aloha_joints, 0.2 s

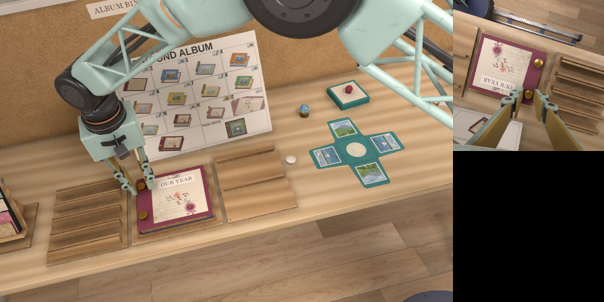R joints 33 55 71 0 54 -133, 835 -531 55, 0 0 -100, 99 16 0, 31. Torso joints 71. Base. Camera 634 46 778, -5 -65 -76, -98 19 -11
[0.582, 0.953, 1.240, -0.004, 0.949, -2.313, 0.17, 0.071, 0.000, 0.000, 0.000]

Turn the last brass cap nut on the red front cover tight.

[0.582, 0.952, 1.239, -0.004, 0.949, -2.402, 0.00, 0.071, 0.000, 0.000, 0.000]
